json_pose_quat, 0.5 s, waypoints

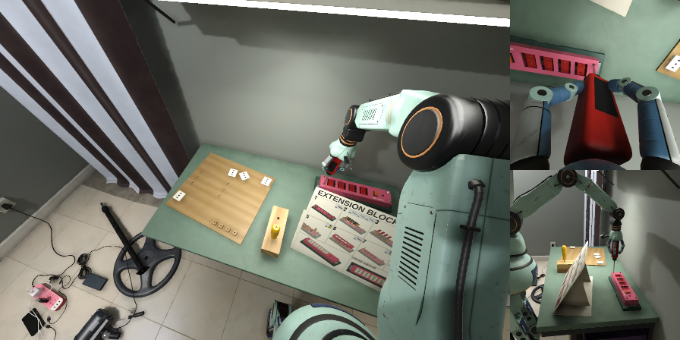R 594 52 204, 4 1 -100, 35 94 2, 41, tips 0 -26 145, 26 15 145, -25 15 145. Base. Camera 39 231 804, 58 17 -79, 29 -96 0
{"arm": {"position": [0.594, 0.052, 0.204], "rotation": [0.020, 0.180, 0.983, 0.007], "gripper": 0.041, "thumb": [0.000, -0.026, 0.145], "index": [0.026, 0.015, 0.145], "middle": [-0.025, 0.015, 0.145]}, "base": [0.000, 0.000, 0.000]}

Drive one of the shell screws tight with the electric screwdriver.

{"arm": {"position": [0.594, 0.051, 0.199], "rotation": [0.020, 0.182, 0.983, 0.007], "gripper": 0.026, "thumb": [0.000, -0.003, 0.135], "index": [-0.012, -0.003, 0.121], "middle": [0.012, -0.002, 0.121]}}
